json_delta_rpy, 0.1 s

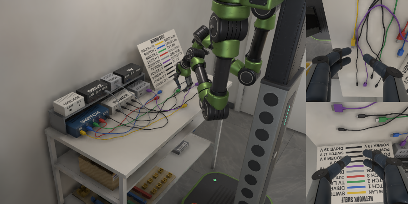R 497 -278 970, 44 0 -90, -1 100 0, 25, tips 0 -21 146, 12 20 146, -12 21 147. L 391 -28 907, 0 -10 -100, 100 -7 1, 24, tips 0 21 145, 12 -20 147, -12 -20 147. Base. Camera -380 1381 1764, 49 -71 -51, -81 -58 3

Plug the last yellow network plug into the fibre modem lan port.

{"left": {"position": {"x": -3.0, "y": -2.4, "z": -17.2}, "rotation": {"roll": 0.3, "pitch": 0.0, "yaw": -0.2}}}
